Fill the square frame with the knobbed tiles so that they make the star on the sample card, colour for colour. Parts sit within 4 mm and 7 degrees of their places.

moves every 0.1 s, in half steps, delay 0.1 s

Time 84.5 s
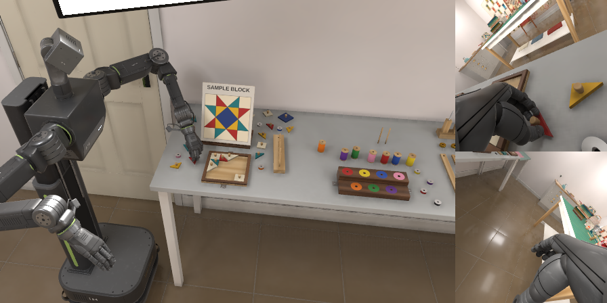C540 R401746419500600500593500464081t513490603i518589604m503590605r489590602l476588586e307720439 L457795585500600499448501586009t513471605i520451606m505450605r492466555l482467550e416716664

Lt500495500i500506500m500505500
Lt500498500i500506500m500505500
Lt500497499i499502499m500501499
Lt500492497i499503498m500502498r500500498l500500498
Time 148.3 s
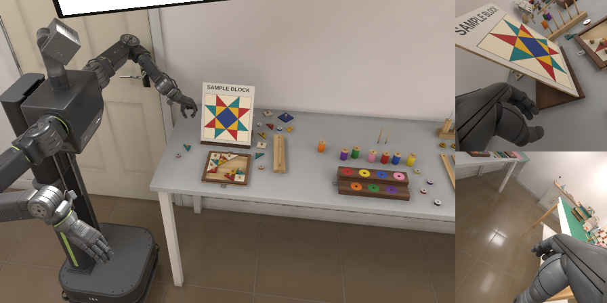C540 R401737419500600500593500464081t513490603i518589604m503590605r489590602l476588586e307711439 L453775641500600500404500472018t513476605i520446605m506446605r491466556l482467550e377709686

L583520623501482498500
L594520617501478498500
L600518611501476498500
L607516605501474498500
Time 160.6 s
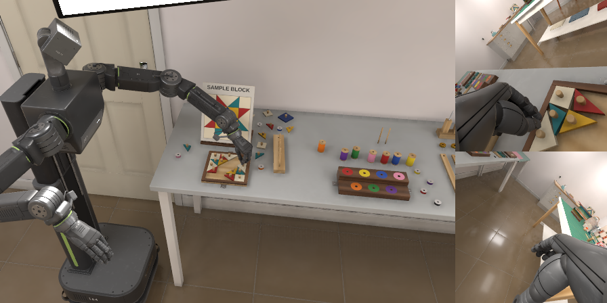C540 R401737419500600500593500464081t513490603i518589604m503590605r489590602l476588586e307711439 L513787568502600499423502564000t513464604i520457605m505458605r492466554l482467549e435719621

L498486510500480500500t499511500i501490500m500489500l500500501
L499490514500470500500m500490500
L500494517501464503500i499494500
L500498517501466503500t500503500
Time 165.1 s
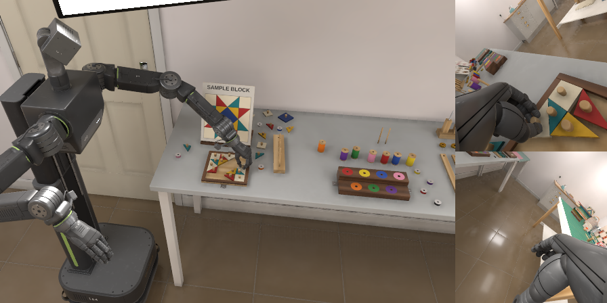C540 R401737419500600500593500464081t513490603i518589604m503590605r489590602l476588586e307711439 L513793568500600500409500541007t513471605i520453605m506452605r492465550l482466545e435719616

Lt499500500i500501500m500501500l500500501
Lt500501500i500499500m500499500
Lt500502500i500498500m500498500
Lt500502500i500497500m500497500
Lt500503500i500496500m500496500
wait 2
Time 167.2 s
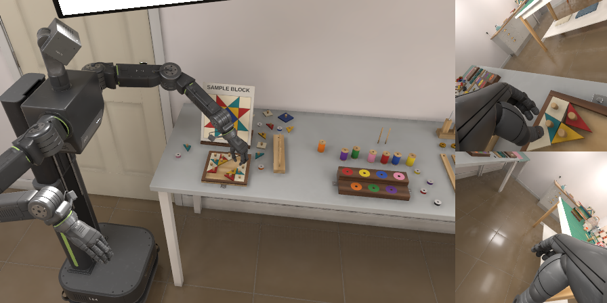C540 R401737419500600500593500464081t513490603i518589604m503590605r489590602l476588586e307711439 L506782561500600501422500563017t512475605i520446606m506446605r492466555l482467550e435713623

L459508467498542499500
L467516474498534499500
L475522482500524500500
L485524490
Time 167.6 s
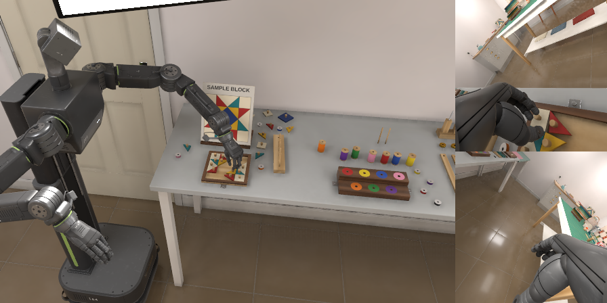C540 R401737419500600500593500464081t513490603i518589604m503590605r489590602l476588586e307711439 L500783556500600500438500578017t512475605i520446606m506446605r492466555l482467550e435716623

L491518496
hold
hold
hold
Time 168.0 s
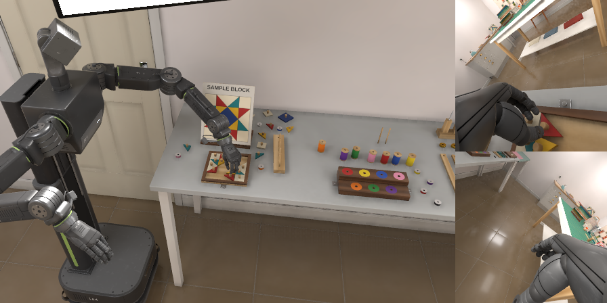C540 R401737419500600500593500464081t513490603i518589604m503590605r489590602l476588586e307711439 L499786554500600500441500581017t512475605i520446606m506446605r492466555l482467550e435718622

hold
L499508502
L501518503
L501530503
L499534502498500499500
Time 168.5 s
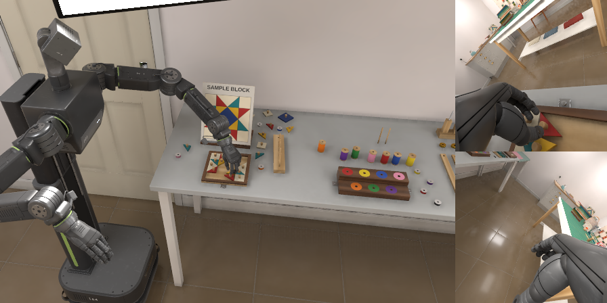C540 R401737419500600500593500464081t513490603i518589604m503590605r489590602l476588586e307711439 L499788555500600500441500581017t512475605i520446606m506446605r492466555l482467550e435720621

L499530502
L499524504
hold
hold
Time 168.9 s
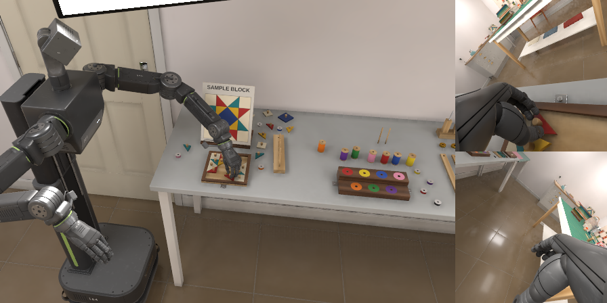C540 R401737419500600500593500464081t513490603i518589604m503590605r489590602l476588586e307711439 L499793555500600500441500581017t512475605i520446606m506446605r492466555l482467550e434723620

hold
L497500501
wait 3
Lt500497500i500504500m500503500
Lt500494500i500506500m500505500
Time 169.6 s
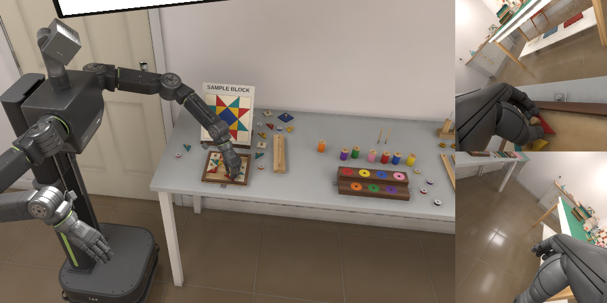C540 R401737419500600500593500464081t513490603i518589604m503590605r489590602l476588586e307711439 L499794555500600500441501581016t512475605i520447606m506447605r492466555l482467550e434723620

Li500507500
Lt500494500i500507500m500505500
Lt500499499i500507499m500505500
Lt500497499i499503499m500501500
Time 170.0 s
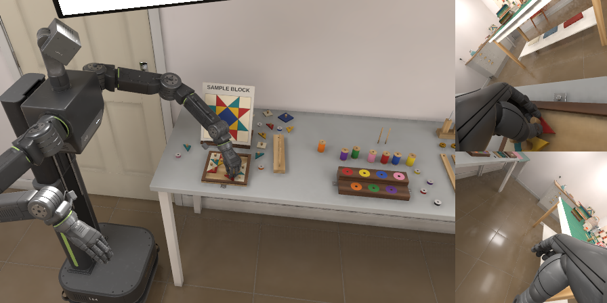C540 R401737419500600500593500464081t513490603i518589604m503590605r489590602l476588586e307711439 L499793554500600500441501581006t512472605i521454606m506452606r492466555l482467550e434723620

Lt501492497i499503498m499502498r500500499
Lt501489497r500500498l500500498
L499498504500502500500i499503499m500502499r500500497
L499498504500506500500t501492498m500503499
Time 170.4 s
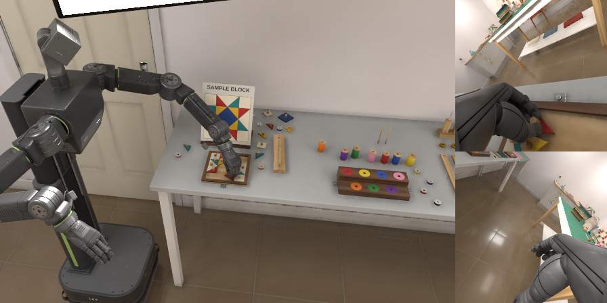C540 R401737419500600500593500464081t513490603i518589604m503590605r489590602l476588586e307711439 L499794555500600500442500581005t512470604i520454606m505451605r492466553l482467548e434723620

L501496503497512501500i499504499r500500498l501500498
L501498503497516501500r500500498
L500498504500518500500
L502498505500518500500r500499498l500500498
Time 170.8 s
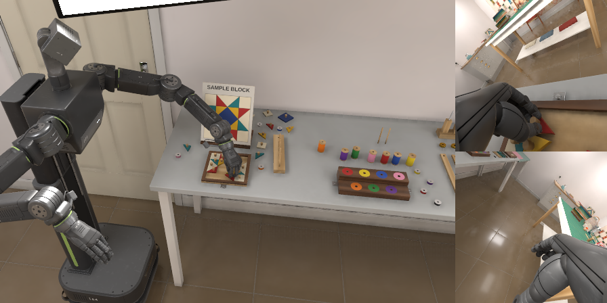C540 R401737419500600500593500464081t513490603i518589604m503590605r489590602l476588586e307711439 L500793555500600499449500586005t512470604i521455606m505452605r492467551l483467546e434725619

L502498505500518500500
L502498505500518500500
L500500504501518498500
L499500504500514500500r499499499l500499500
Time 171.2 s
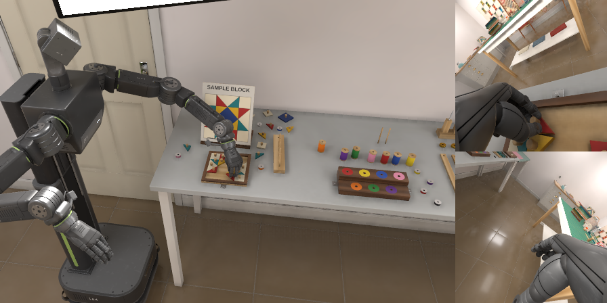C540 R401737419500600500593500464081t513490603i518589604m503590605r489590602l476588586e307711439 L500793555500600499456500590005t512470604i521455606m505452605r492466550l482467545e433727616

L499500504
hold
hold
hold
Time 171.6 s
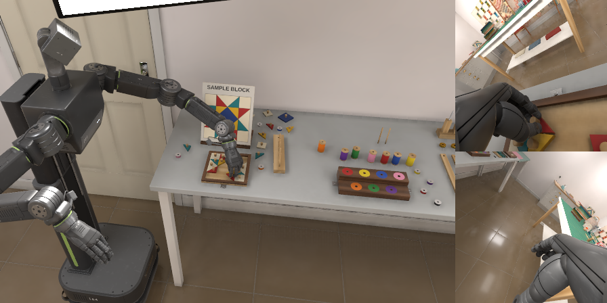C540 R401737419500600500593500464081t513490603i518589604m503590605r489590602l476588586e307711439 L501794555499600499460500592005t512470604i521455606m505452605r491465549l482466545e433728615

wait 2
Ri501500500r500493501l500499501
Rm501500500r500468497l501483506
Ri502500500m502500500r501447476l505456499
Rr502454458l506447476
Rr501476461l504464460
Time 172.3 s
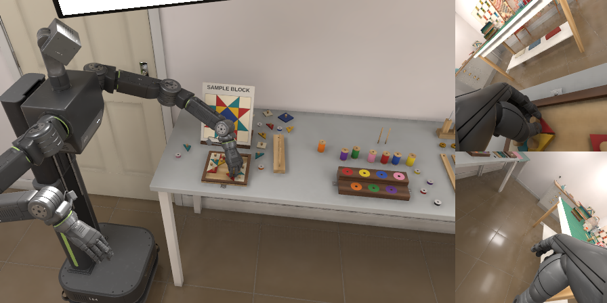C540 R401737419500600500593500464081t513490603i519589604m505590605r491546591l480557590e307711439 L501794556499600499460500592005t512470604i521455606m505452605r491465549l482466545e433728615

Rr500496477
Rr500499494l500501485
Rr501500498l501500497
Rt500505501i500492501m500494500r501500497l501500498 Lt501496499i499502499m500502499
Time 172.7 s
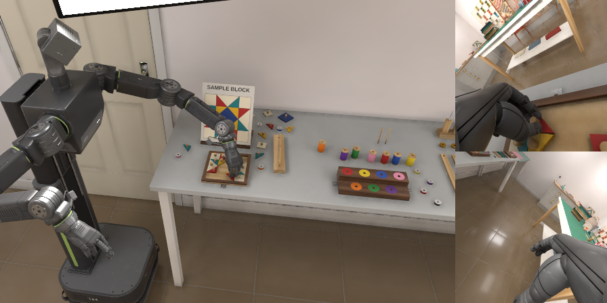C540 R401737419500600500593500464081t513489603i520589604m505590605r491534559l482533552e307711439 L501794556499600499460500592005t512470604i521455606m505452605r491465549l482466545e433728615

Rt500511501i500486501m500489500 Lt500501500i500501500m500501500
Rt500511501i500486501m500488500r500500497l500500498 Li500499500m500499500
Rt500513500i500489500m500488500 Lt500502500i500498500m500498500
Rt500512500i500489500m500488500 Lt500502500i500497500m500497500
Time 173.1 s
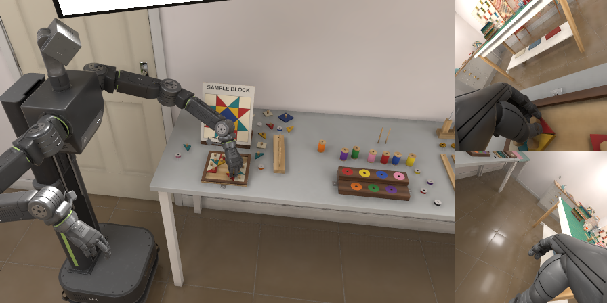C540 R401737419500600500593500464064t513500605i520575606m505578605r492534556l482533550e307711439 L501794556499600499460500592007t512472605i521454606m505451605r491465549l482466545e433728615

Rt500512500i500489500m500488500 Lt500503500i500496500m500497500
Rt500513500i500489500m500488500 Lt500505500i500491500m500496500r500500502l500500501
Rt500511500i500488500m500488500 Lt501505500i500491499
Rt500510500i500494500m500489500 Lt501505500i499495500
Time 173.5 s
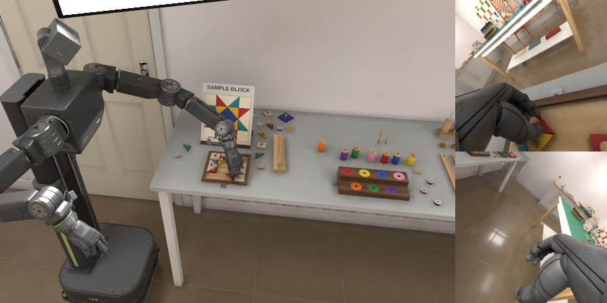C540 R401737419500600500593500464035t513515605i520562606m505564605r492534555l482533550e307711439 L501794556499600499460500592015t512475605i520448606m505447605r491465550l482466545e433728615

Rt500508500i500494500m500495500 Lt501501500i499500500r500500502l500500501
Rt500503500m500496500 Ll500500501
Rt500500499i500498500m500499500 Ll500500501
Rt500504499i500497499m500496499r500500499l500500499 Lr500500502l500500501
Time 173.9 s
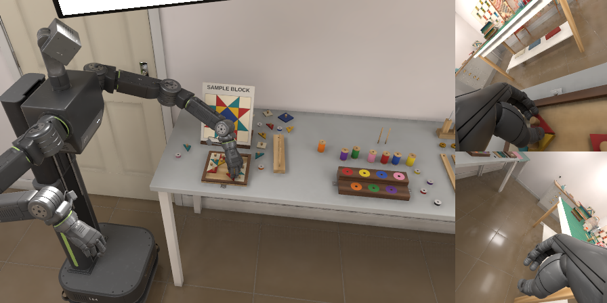C540 R401737419500600500593500464020t513523605i520554606m505556605r492534555l482533550e307711439 L501794556499600499460500592019t513477604i520446605m505446605r491465552l482466547e433728615

Rt500502500i500500499m500499500r500501500l500501500 Ll500500501
R502500501500502500500t500502500i500498500m500498500r500501500 L497494501t500499500l500500501
R509502499500506500500t500504499i500498499m500497499r500500498l500500498 L497484501r500500501l500500501
R519508495500512500500t500500501i500501500m500501500r500499500l500499500 L496470505t500499500l501500501
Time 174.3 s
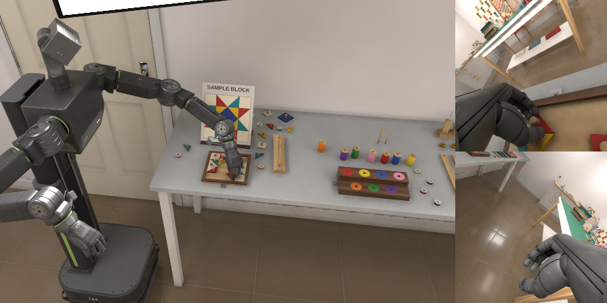C540 R401737419500600500593500463016t513525604i520553605m505553605r492534555l482533550e308711439 L501793555499600499460500592018t513477605i520446605m505446605r491465554l481466548e433727615

R529514492500518500500t500499500m500501500 L493454508500498500500t500499500r500501501e506466528
R539518489498526499500t500498501r500500501l500500501 L484444519500494500500l501500501
R545520490498534499500 L470440538500490500500
R543520493498538499500 L452440563500484500500r500501501
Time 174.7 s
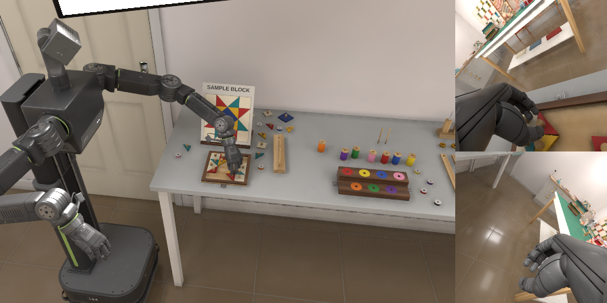C540 R406740417500600500589501454016t513525604i520554605m505554605r492533555l482532550e313709436 L499786557500600500458500591017t513476604i520446605m505446605r492466555l482466549e434721623

R535514499498538499500 L432444585500478500500l500501501
R523508502498532499500 L418448603500474500500
R513504505498524499500 L409452610499470502500e444432637
L406452613497470501500e433442631
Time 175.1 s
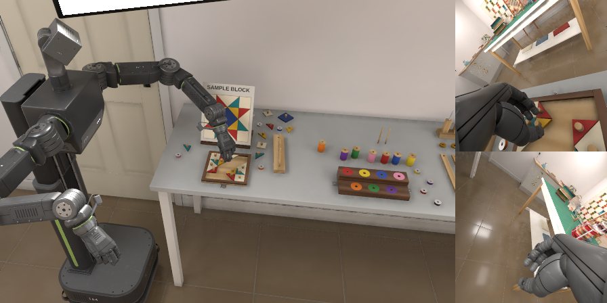C540 R412743416500600500578500437017t513525605i520554605m505554605r492534555l482533550e319707434 L490778570501600500447500585017t513475604i520446605m505446605r492467556l482467550e428710645

R503500503500508500500 L406454613499468502500e419450623
L407456616499468502500
R499498502 L409458617499468502500
L412460620499468502500
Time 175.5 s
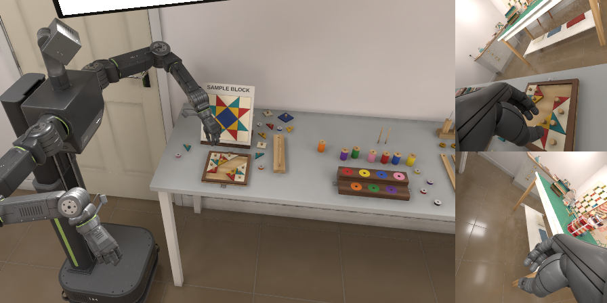C540 R413743416499600500575501433017t513525605i520554605m505554605r492534555l482533550e320707434 L475770588502600500433501574017t513475604i520446605m505446605r492467556l482467550e414704665

L416460621501468503500
L419458623501468503500
L425458625501466503500
L430458629501466503500
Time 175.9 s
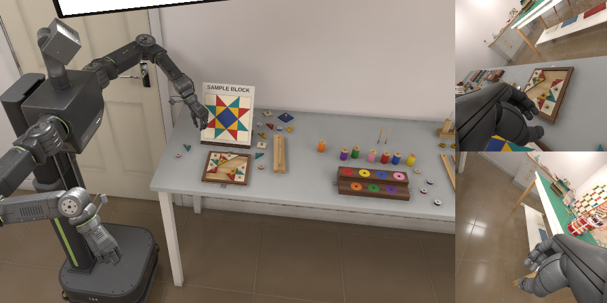C540 R413743416500600500574501433017t513525605i520554605m505554605r492534555l482533550e320707434 L462764608501600499421501561017t513475604i520446605m505446605r492467556l482467550e394704680

L435458631501466503500
L442456636501466503500
L448456637501464503500
L456452639501464503500e379530512
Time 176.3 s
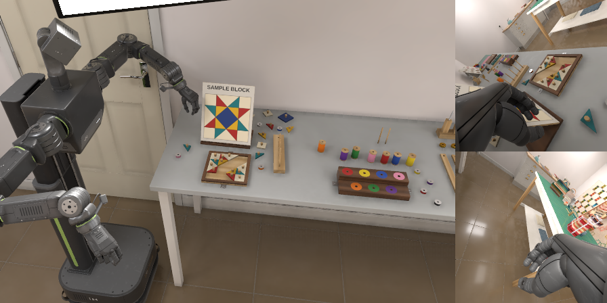C540 R413743416500600500574501433017t513525605i520554605m505554605r492534555l482533550e320707434 L452757629501600499411501545017t513475604i520446605m505446605r492467556l482467550e371708687

L464450641502462501500e398532503
L470444641500460500500e415530497
L475440639500458500500e429522496
L478436631499458502500e448520495
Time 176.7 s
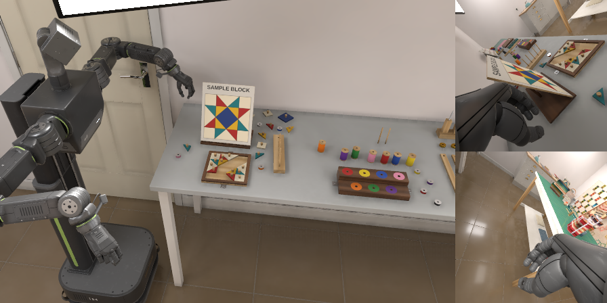C540 R413743416500600500574501433017t513525605i520554605m505554605r492534555l482533550e320707434 L447749651501600499403501525017t513475604i520446605m505446605r492467556l482467550e355713688

L481438619501460503500
L484446601502464501500
L487458583502470501500e486490499
L490474563502478501500e485482500
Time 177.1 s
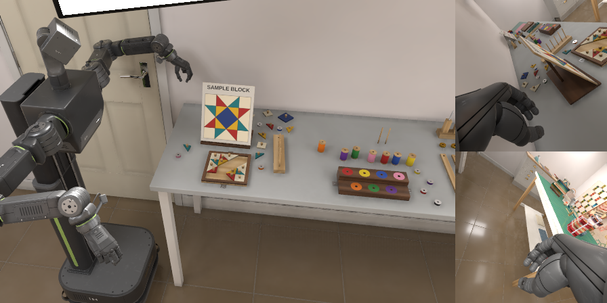C540 R413743417500600500574500433017t513525605i520554605m505554605r492534555l482533550e320707434 L444739669501600499400501504017t513475604i520446605m505446605r492467556l482467550e350714687

L494492543502484501500e489486500
L495502524
hold
hold
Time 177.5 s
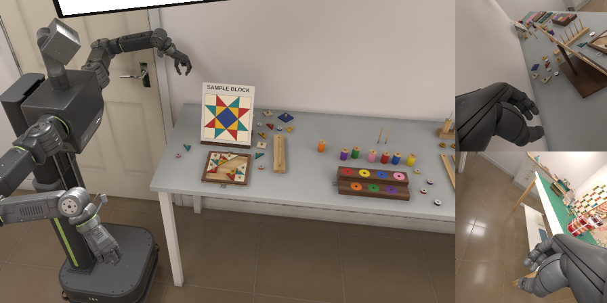C540 R413743416500600500574500433017t513525605i520554605m505554605r492534555l482533550e320707434 L443738676501600500400501495017t513475604i520446605m505446605r492467556l482467550e348712687

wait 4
L498500499
hold
hold
R497504501e497510501 L498506499
R497518501e498524499 L498518499e500516500
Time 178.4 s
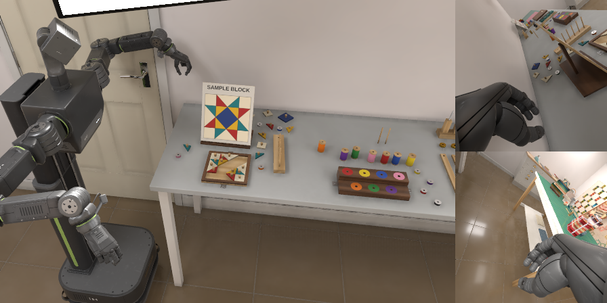C540 R413743416500600500574500433017t513525605i520554605m505554605r492534555l482533550e320707434 L443738676501600500400501495017t513475604i520446605m505446605r492467556l482467550e348713687

R497536501e500542500 L500536500e502536501
R498552499e500554500 L500552500e502552501
R500560500e500560500 L500560500e500560500
R500558500e500560500 L498558499e500560500
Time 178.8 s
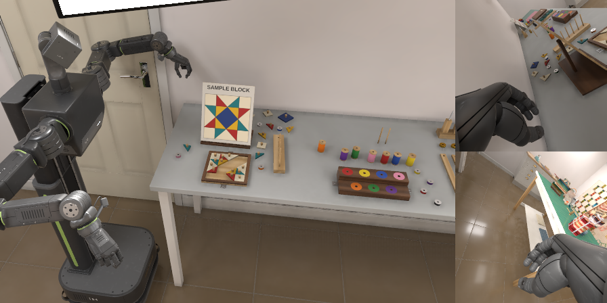C540 R413749417500600500574500433017t513525605i520554605m505554605r492534555l482533550e320715434 L443744676500600500400500495017t513475604i520446605m505446605r492467556l482467550e348719687

R500546500e500550500 L498546499e500550500
R498528499e498532499 L497528501e500532500
hold
hold
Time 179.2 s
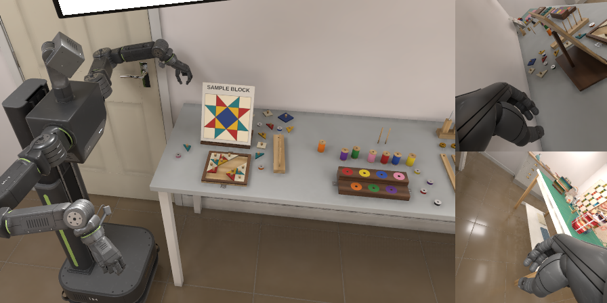C540 R413756416500600500574500433017t513525605i520554605m505554605r492534555l482533550e320721434 L443751676501600500400501495017t513475604i520446605m505446605r492467556l482467550e348726687

hold
hold
B500499501
B500497504
B501493508
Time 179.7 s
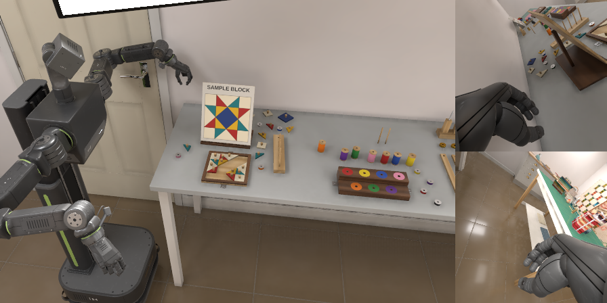C540 R413756417500600500575500433017t513525605i520554605m505554605r492534555l482533550e320721433 L443752676501600500400501495017t513475604i520446605m505446605r492467556l482467550e348726687

R498500499 B502489512
B502485516
B502482520
B503478525
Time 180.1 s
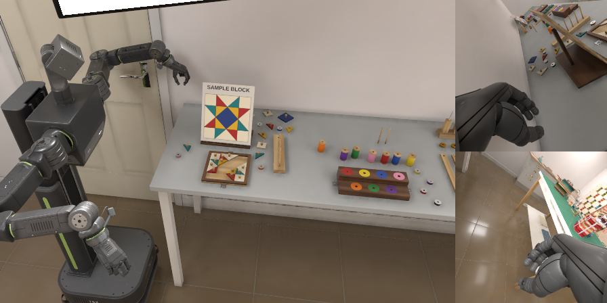C540 R419756415499600500577500436017t513525605i520554605m505554605r492534555l482533550e326721427 L439752675500600500400500491017t513475604i520446605m505446605r492467556l482467550e342726681

B504475529
B504471533
B504467537
B505464541
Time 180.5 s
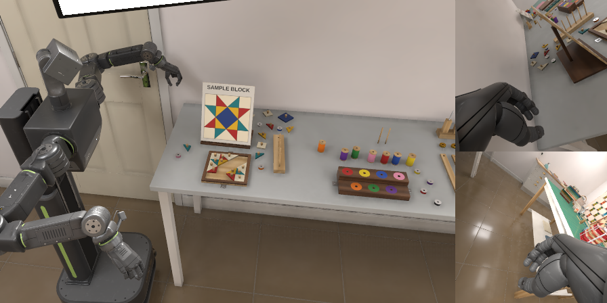C540 R431756412499600500583500444017t513525605i520554605m505554605r492534555l482533550e339721415 L428752673501600500402500482017t513475604i520446605m505446605r492467556l482467550e331726669

B506461544
B507458548
B508455552
B508452555
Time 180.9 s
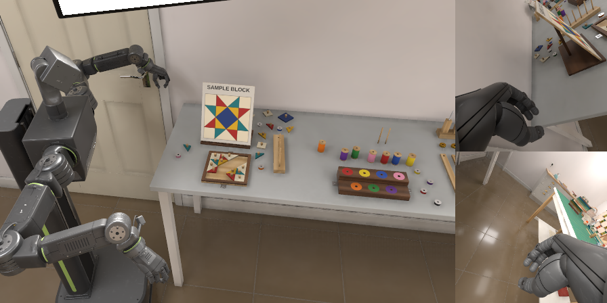C540 R451756409500600500589500455017t513525605i520554605m505554605r492534555l482533550e360721399 L412752667501600500405501469017t513475604i520446605m505446605r492467556l482467550e316726650

B508448558
L500498497 B509446561
B510444564
B510441567
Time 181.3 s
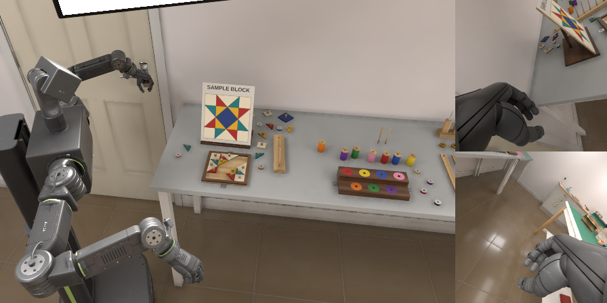C540 R476756409500600500596500471017t513525605i520554605m505554605r492534555l482533550e389721383 L394751657501600500412501453017t513475604i520446605m505446605r492467556l482467550e302726623

B511438570
B512436572
B512435574
B512433577
